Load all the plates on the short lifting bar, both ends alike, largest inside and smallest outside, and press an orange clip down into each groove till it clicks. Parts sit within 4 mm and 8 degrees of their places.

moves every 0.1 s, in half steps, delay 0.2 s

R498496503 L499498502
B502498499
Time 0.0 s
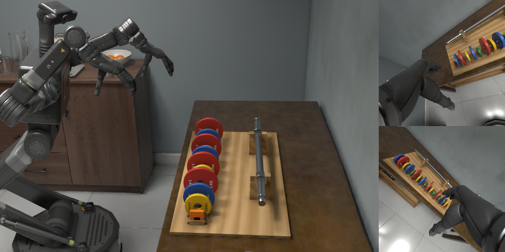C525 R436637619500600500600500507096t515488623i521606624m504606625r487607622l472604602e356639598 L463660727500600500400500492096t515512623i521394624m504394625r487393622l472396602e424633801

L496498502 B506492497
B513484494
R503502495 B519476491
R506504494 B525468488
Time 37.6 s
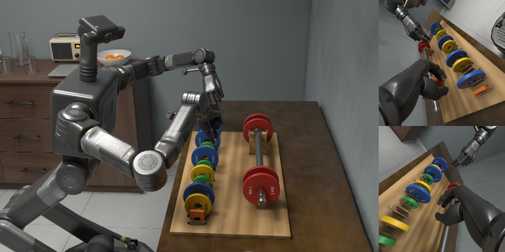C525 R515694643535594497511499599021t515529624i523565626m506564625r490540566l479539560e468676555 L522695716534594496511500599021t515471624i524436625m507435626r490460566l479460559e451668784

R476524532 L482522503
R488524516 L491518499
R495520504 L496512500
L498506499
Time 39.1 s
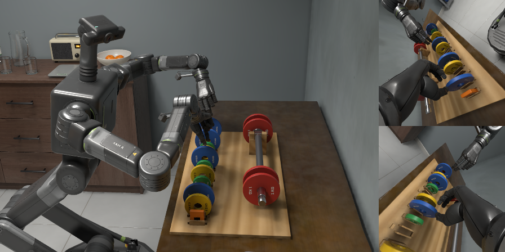C525 R510701651535594497511499599021t515529624i523565626m506564625r490540566l479539560e469680560 L517701717534594496511500599021t515471624i524436625m507435626r490460566l479460559e446667787

R497528498 L498530496
R499538497 L497538498
R499536497 L497540498
R497528498500498500500 L497530498
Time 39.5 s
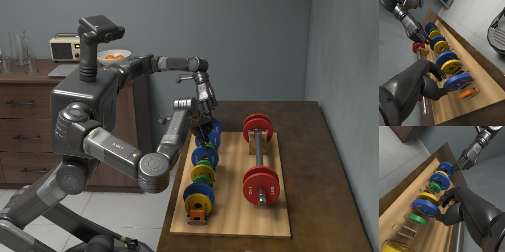C525 R510706651534594496511500599021t515529624i523565626m506564625r490540566l479539560e468683559 L517706717534594496511500599021t515471624i524436625m507435626r490460566l479460559e445667787

R497518498 L498518499
R498508499 L498508499
hold
hold
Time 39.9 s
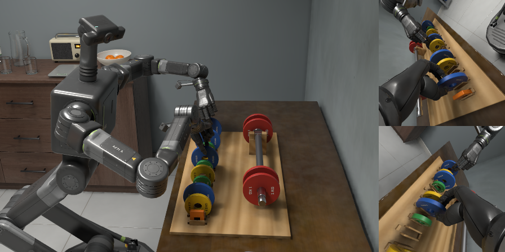C525 R510711651534594496511500599021t515529624i523565626m506564625r490540566l479539560e467686559 L517712717534594496511500599021t515471624i524436625m507435626r490460566l479460559e444668787

hold
hold
R497498498
R498498496
R498498496
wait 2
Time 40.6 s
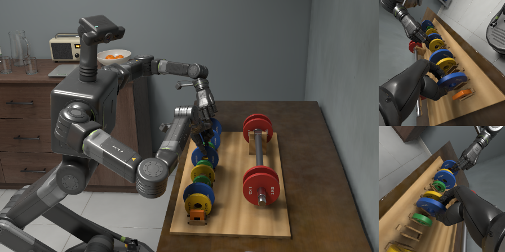C525 R510711651534594496510500599021t515529624i523565626m506564625r490540566l479539560e467686559 L517712717534594496511500599021t515471624i524436625m507435626r490460566l479460559e444668787

Rt500505500i500494500m500495500 Lt500496500i500504500m500506499
hold
Rt500505500i500493500m500495500 Lt500496500i500505500m500505500
Rt500505500i500497499m500495500 Lt500497500i500505500m500504500
Rt500505500i500499499m500495500 Lt500497500i500505500m500504500
Rt501510497i499493498m500495498l500500499 Lt500501500i500505500m499500500
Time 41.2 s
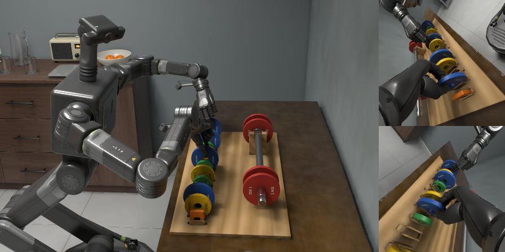C525 R510711651534594496510500599011t515533625i524559626m506559625r490540566l479539560e467686559 L517712717534594496511500599012t515467624i524441625m507441625r490460566l479460559e444668787

Rt504532484i497481493m499485491r500500498l500500498 Lt502479492i498510496m499510495r500500499l500500499
Rt508549467i494471486m498476484r500500497l501500497 Lt506458477i495519490m498520488r500500497l500500497
Rt509553460i493469483m498473482 Lt510447461i494527484m498527482
Ri492468482m498472481r500500497l501501497 Li497528484r500500497
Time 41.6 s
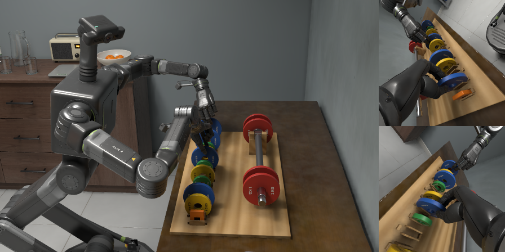C525 R510711651534594496510500599007t516536624i525557626m506557625r490540565l479539559e467686559 L517712717534594496511500599008t515466624i524444625m506443625r490460565l479460559e444668787

Rr500500497 Lt509449463i500528484r500500497l501499498
Rl500500498 Ll501499498
R498488499r500500497l500500498 L498492499r500500497l501499498
R498474499 L498488499r500500497l500500498
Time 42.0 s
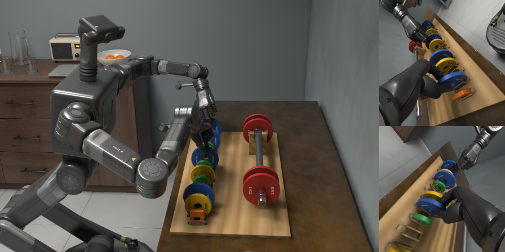C525 R510711651534594497510500599006t515537624i524557626m506557625r490540561l479540555e467686559 L517712717534594496511500599006t516464623i522444625m506444624r490460561l479460556e444668787

R499452497r500501497l500501498 L498476499
R499430495 L497462498r499499498l500500498
R502418489e516450500 L495454497
R510420480r499501499l500501499 L497454498
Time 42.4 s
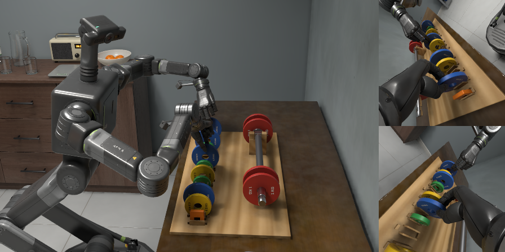C525 R510704651533594497510500599006t516537624i524558626m506557625r490541558l479540553e468682559 L518709717533594496511500599006t516464623i522444625m507444624r490460558l479459553e445668787

R515436463 L500452500r500499499l500499499
R520452440 L507456500
R520464419i493467481r500501499l500501499 L517464499
R519472402 L525472501t506450463i495527484r500499499l500500499
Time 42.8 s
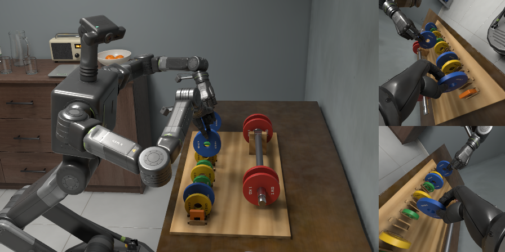C525 R513691645534594496510500599006t516537624i524558626m506557625r490542557l478541552e468674555 L518701717534594496511500599006t516464623i522444625m506444624r490459557l478459552e446667786

R517478394 L535476504
R515486393 L544482508
R513492392 L553488513
R512496391 L558494520e539504477
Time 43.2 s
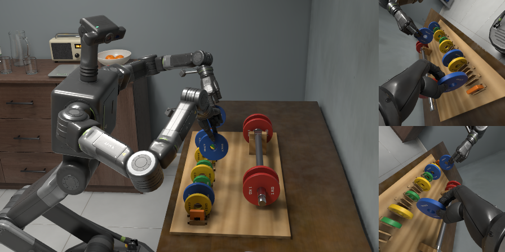C525 R518687624534594497510500599006t516537624i524558626m506557625r490542556l478542551e459673544 L525697718533594496511500599006t516464623i523444625m507444625r490458556l478458551e453668783

R510496390e450494459 L558498523e540502475
R511498388e454494463 L558500523e540506472
R510498390e459496471 L558502523e542506469
R510504390e465498477 L557504525e543504467
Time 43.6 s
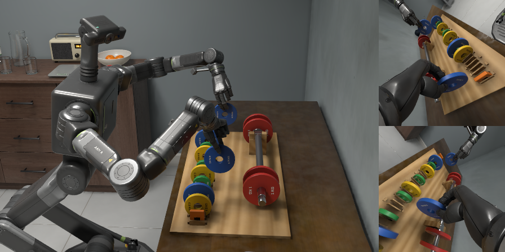C525 R522687601534594497510500599006t516537624i524557626m506557625r490542556l478542551e448673535 L538697723533594496511500599006t516464623i524444625m507444625r490458556l478458551e461670778

R516504391e473498484 L559504521e543502463
R521510394498502499500e486500492 L559506519e549502457
R529514401e498500499 L558506512e548498454
R535520407e512498507 L554504507e548494452
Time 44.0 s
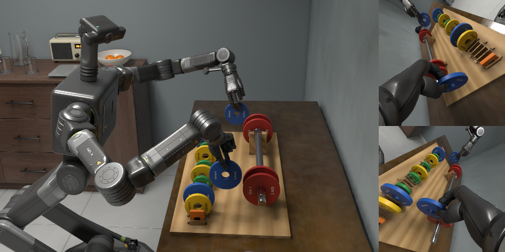C525 R525690577534594497511500599006t516537624i524557626m506557625r490542556l478542551e442673531 L552700728533594496511500599006t516464623i524444625m507444625r490458556l478458551e470671770

R541520420500500500500e527498516 L547502503e543490451
R549520438e542496527 L541500501e539488454
R556524457e555494537 L533500499e536488456
R563526472e566490549 L528500496e530490457
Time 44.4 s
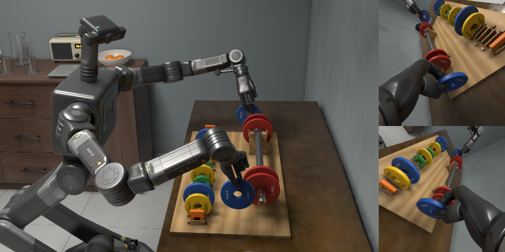C525 R534695558534594497511499599006t516537624i524557626m506557625r490542556l478542551e447672534 L564702729533594496511500599006t516464623i524444625m507444625r490458556l478458551e480669761

R558522488e564486552 L520498491e523492465
R547516503e555484549 L508496486e514494476
R531506511e539488537 L498492485t505450464i494526485r500499500e508498486
R514496520e520496521 L494492487e505500491
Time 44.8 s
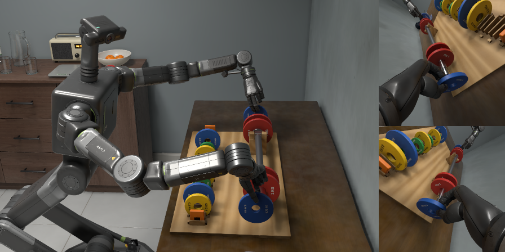C525 R548702552533594497511499599006t516537624i524557626m506557625r490542556l478542551e459670543 L570704728533594496511500599006t516464623i524444625m507444625r490458556l478458551e484668754

R500494519e507500509 L494492490e504500493
R497494512 L494492494e504498493
Le504498493
R496492502
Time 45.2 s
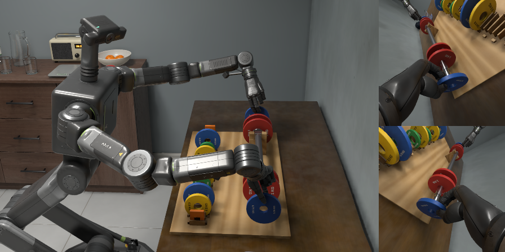C525 R551704555534594496511500599006t516537624i524557626m506557625r490542556l478542551e461670545 L570704725534594496511500599006t515464623i524444625m507443625r490457556l478458551e484668754

hold
hold
hold
R495492501
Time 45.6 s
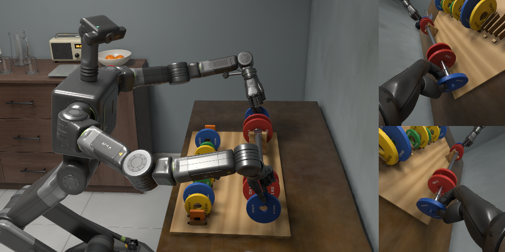C525 R551704556534594496511500599006t516537624i524557626m506557625r490542556l478542551e461670545 L570704725533594496511500599006t515464623i524444625m507443625r490457556l478458551e484668754

hold
L493492500
hold
Rt508551462
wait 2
R495490509501498498500 L496492495497498501500
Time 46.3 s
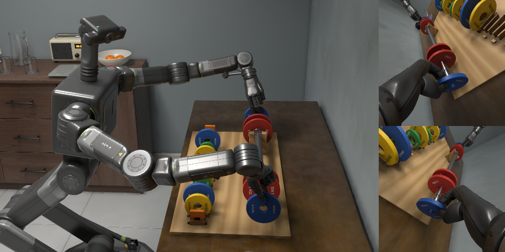C525 R551704556534594496511500599006t516537624i524557626m506557625r490542556l478542551e461670545 L570704725534594496511500599006t515464623i524444625m507443625r490457556l478458551e484668755

R494490515503494499500 L496490488493496500500
R494490518503494499500 L495492485493496500500
R496490519503496499500 L495492485496496500500
R496490523 L493492480
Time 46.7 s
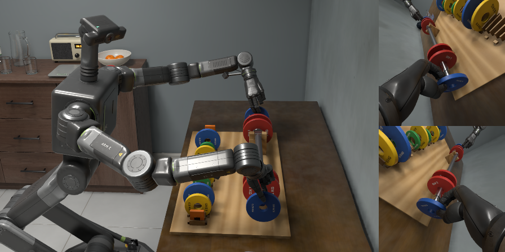C525 R551703557534594498509499600006t515537624i524557626m506557625r490542556l478542551e461671546 L570703724533594494509503600006t514464623i524444625m507443625r490457556l478458551e483669755

R498492527 L493492473
R500492528 L492492470
R499492530 L492492470
R499492530 L491492472
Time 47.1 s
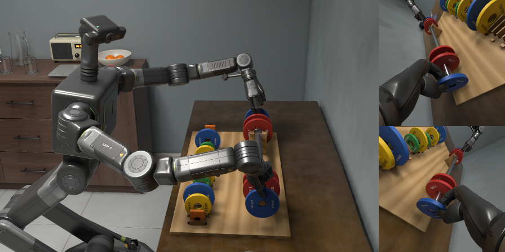C525 R551703562534594499508498600006t515537624i524557626m506557625r490542556l478542551e462672546 L569704719533594493508505600006t514464623i524444625m507443625r490457556l478458551e483671755

R499492530 L491492472
R499492525 L492492474
R498492520 L493492480e506496494
R496492511 L494492490e505494496
